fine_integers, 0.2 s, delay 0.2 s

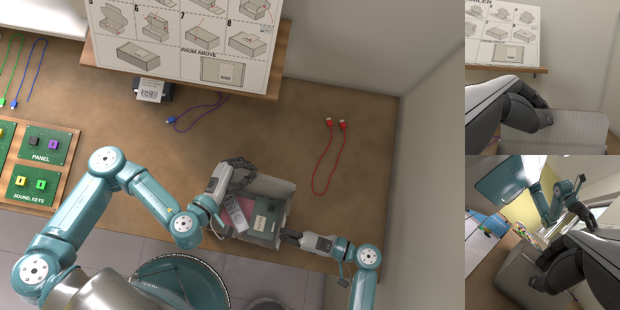R 443 -227 79, -7 63 -78, -11 77 63, 20, tips 15 29 125, 21 65 125, 4 65 125. L 528 -58 277, 57 -56 -59, -81 -50 -30, 0, tips 16 -40 124, 21 -54 125, 4 -54 126. Base. Camera 342 -99 1286, 20 10 -98, 46 -89 0
44304,-22699,7929,2026,-29264,-10403,2038,1535,2932,12469,2086,6490,12549,400,6452,12533,52780,-5753,27724,22220,-14632,13164,0,1551,-4031,12417,2130,-5417,12500,443,-5358,12575,0,0,0

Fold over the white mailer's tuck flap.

44273,-22728,7381,1968,-29272,-10202,1702,1541,2858,12470,2085,6491,12551,449,5834,12396,49633,-6378,26921,18821,-18986,16049,0,1837,-6617,11232,1976,-3987,11854,452,-4254,11981,1,2,2
